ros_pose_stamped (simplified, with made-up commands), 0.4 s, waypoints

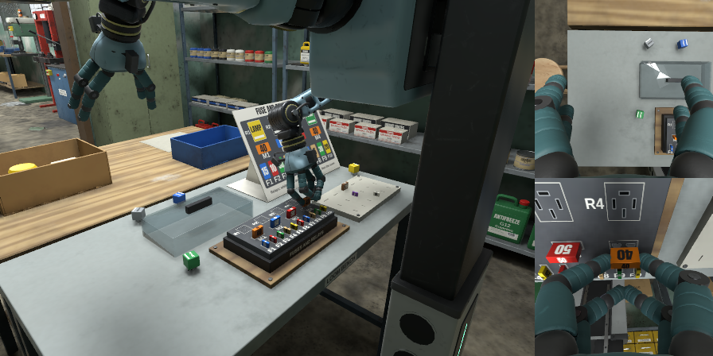R 246 -90 93, -38 -5 -93, 2 -100 4, 22, tips 18 -17 129, 19 20 131, -19 5 126, -19 -5 126. L 436 295 368, 45 0 -89, 0 -100 0, 112, tips 19 66 131, 19 -66 131, -19 -66 131, -19 66 131. Base. Camera -220 600 491, 62 -69 -38, -74 -67 0
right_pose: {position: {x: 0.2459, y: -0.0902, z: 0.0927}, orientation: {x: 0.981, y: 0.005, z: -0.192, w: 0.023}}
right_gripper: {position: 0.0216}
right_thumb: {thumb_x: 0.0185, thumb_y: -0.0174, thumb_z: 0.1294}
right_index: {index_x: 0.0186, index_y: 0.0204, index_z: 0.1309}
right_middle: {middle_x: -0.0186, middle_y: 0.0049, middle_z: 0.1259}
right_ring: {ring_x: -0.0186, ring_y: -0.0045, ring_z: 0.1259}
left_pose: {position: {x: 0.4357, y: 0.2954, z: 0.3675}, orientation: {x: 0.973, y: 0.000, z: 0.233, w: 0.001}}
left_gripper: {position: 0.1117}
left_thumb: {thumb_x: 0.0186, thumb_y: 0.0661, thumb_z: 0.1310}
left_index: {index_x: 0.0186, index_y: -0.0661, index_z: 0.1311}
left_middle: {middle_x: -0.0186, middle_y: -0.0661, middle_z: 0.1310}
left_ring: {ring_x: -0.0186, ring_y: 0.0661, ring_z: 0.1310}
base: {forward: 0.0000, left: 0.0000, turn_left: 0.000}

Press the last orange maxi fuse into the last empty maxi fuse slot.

right_pose: {position: {x: 0.2453, y: -0.0908, z: 0.0869}, orientation: {x: 0.981, y: 0.005, z: -0.193, w: 0.023}}
right_gripper: {position: 0.0068}
right_thumb: {thumb_x: 0.0185, thumb_y: 0.0116, thumb_z: 0.1154}
right_index: {index_x: 0.0186, index_y: -0.0266, index_z: 0.0969}
right_middle: {middle_x: -0.0186, middle_y: -0.0241, middle_z: 0.1038}
right_ring: {ring_x: -0.0186, ring_y: 0.0245, ring_z: 0.1029}
left_pose: {position: {x: 0.4361, y: 0.2949, z: 0.3675}, orientation: {x: 0.973, y: 0.000, z: 0.233, w: 0.001}}
base: {forward: -0.0001, left: -0.0002, turn_left: 0.000}
